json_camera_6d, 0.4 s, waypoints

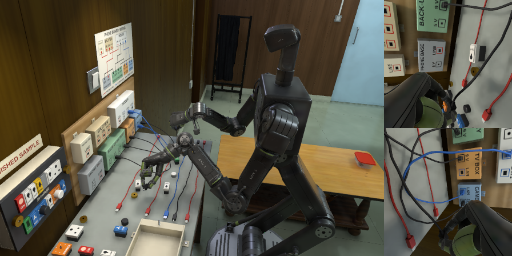R -86 -2 1509, -11 35 93, -99 3 -12, 2, tips 15 34 125, 16 59 127, 6 44 65, -10 42 58, -21 41 53. L -172 216 1059, -25 93 -26, 95 19 -24, 2, tips 15 -35 124, 16 -60 125, 7 -44 65, -10 -41 58, -22 -41 53. Base. Camera 794, 5 -88 -46
{"right": {"position": [-0.086, -0.002, 1.509], "rotation": [0.067, 0.938, -0.340, -0.992, 0.026, -0.125], "gripper": 0.002, "thumb": [0.015, 0.034, 0.125], "index": [0.016, 0.059, 0.127], "middle": [0.006, 0.044, 0.065], "ring": [-0.010, 0.042, 0.058], "little": [-0.021, 0.041, 0.053]}, "left": {"position": [-0.172, 0.216, 1.059], "rotation": [0.178, 0.313, 0.933, 0.951, 0.187, -0.245], "gripper": 0.002, "thumb": [0.015, -0.035, 0.124], "index": [0.016, -0.060, 0.125], "middle": [0.007, -0.044, 0.065], "ring": [-0.010, -0.041, 0.058], "little": [-0.022, -0.041, 0.053]}, "base": [0.000, 0.000, 0.000]}

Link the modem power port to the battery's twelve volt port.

{"right": {"position": [-0.116, -0.038, 1.445], "rotation": [0.244, 0.921, -0.303, -0.930, 0.134, -0.341], "gripper": 0.000, "thumb": [0.016, 0.045, 0.122], "index": [0.018, 0.047, 0.124], "middle": [0.006, 0.045, 0.065], "ring": [-0.011, 0.042, 0.057], "little": [-0.021, 0.040, 0.053]}, "left": {"position": [-0.181, 0.149, 1.079], "rotation": [0.366, 0.363, 0.857, 0.824, 0.302, -0.480], "gripper": 0.000, "thumb": [0.015, -0.042, 0.122], "index": [0.017, -0.053, 0.123], "middle": [0.007, -0.045, 0.064], "ring": [-0.010, -0.042, 0.056], "little": [-0.022, -0.042, 0.052]}, "base": [0.000, 0.000, 0.000]}
